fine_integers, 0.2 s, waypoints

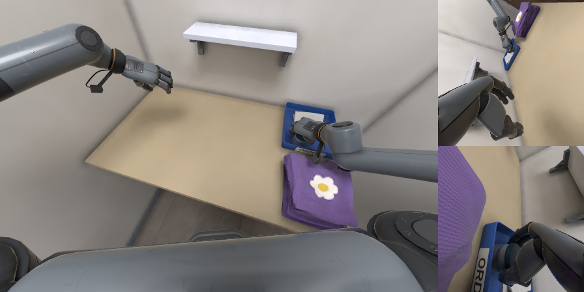R 492 -380 50, 31 -45 -84, 83 55 1, 49, tips 16 10 124, 26 76 125, 6 76 124, -14 43 56. L 632 184 206, 52 -10 -85, 13 99 -3, 52, tips 17 -12 124, 27 -81 124, 6 -81 124, -16 -81 121. Base. Head -4 55. Camera 122 -5 537, 57 -4 -82, -7 -100 0
49162,-37996,4997,12387,22946,-3556,4950,1632,1020,12353,2620,7613,12465,560,7626,12448,-1354,4268,5646,63230,18449,20572,1567,25782,-905,5223,1681,-1222,12351,2668,-8108,12413,560,-8080,12437,-1560,-8065,12139,0,0,0,-697,9580

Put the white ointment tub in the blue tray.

49116,-37991,4993,12384,22941,-3557,5011,1632,936,12363,2620,7712,12466,560,7721,12444,-1354,4162,5701,63227,18456,20576,1566,25781,-907,5262,1654,-1151,12355,2657,-8193,12397,560,-8099,12441,-1568,-8070,12135,4,-1,-2,-697,9573
